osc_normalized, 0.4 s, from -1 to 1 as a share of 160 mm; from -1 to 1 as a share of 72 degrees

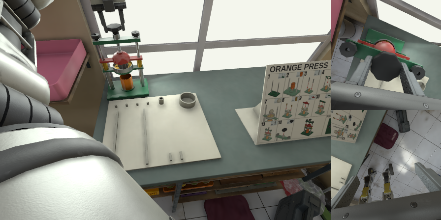R 503 -213 407, 0 1 -100, 0 -100 -1, 110. L 443 616 316, 11 16 -98, 85 -53 1, 54. Base. Head 41 48. Camera 97 50 541, 50 44 -74, 66 -75 0

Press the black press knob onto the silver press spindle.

[0.000, 0.000, 0.000, 0.000, 0.000, 0.000, -1.00, 0.007, -0.001, -0.054, 0.000, 0.000, 0.000, 0.20, 0.000, 0.000, 0.000, 0.000, 0.000]
